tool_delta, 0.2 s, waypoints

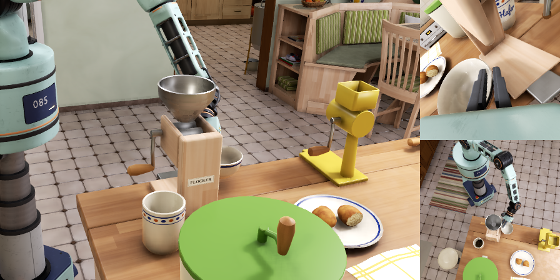R 16 542 981, 4 44 -90, -97 24 8, 10. Camera 609, 3 44 90, 100 -6 0

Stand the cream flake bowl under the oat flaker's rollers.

R509556489482505509490
